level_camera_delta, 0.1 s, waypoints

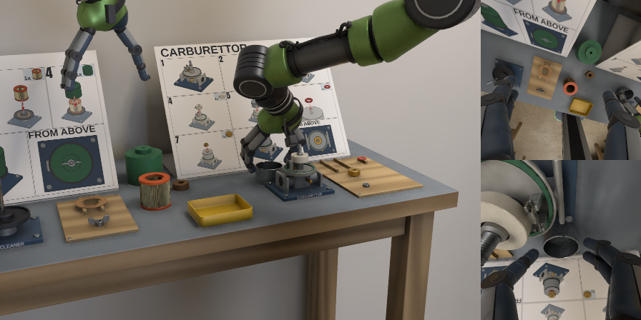R 57 377 1165, -15 91 39, -93 0 -37, 67, tips 0 -43 145, 12 42 147, -12 41 147. L -246 184 1074, -2 100 3, 82 0 57, 126, tips 0 75 145, 12 -74 147, -12 -74 147. Base. Camera 423, 0 31 95, 100 1 0

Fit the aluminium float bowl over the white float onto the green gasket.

R500515500500500500501t500500500i500500500m500500500 L500499500500500500500 B500500500
